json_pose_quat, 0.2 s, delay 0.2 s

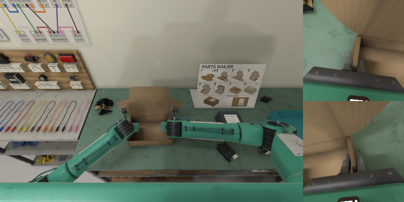R 524 -106 35, 56 -1 -83, 0 -100 1, 15. L 517 126 30, 55 1 -84, 2 -100 0, 9. Base. Head 0 50. Camera 125 1 738, 64 0 -77, 0 -100 0
{"right": {"position": [0.524, -0.106, 0.035], "rotation": [0.003, 0.956, -0.001, 0.293], "gripper": 0.015}, "left": {"position": [0.517, 0.126, 0.030], "rotation": [0.004, -0.959, -0.008, -0.285], "gripper": 0.009}, "base": [0.000, 0.000, 0.000], "head": [0.001, 0.873]}

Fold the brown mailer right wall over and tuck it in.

{"right": {"position": [0.525, -0.111, 0.020], "rotation": [0.016, 0.954, 0.002, 0.300], "gripper": 0.013}, "left": {"position": [0.517, 0.125, 0.017], "rotation": [-0.001, -0.954, 0.001, -0.301], "gripper": 0.000}}
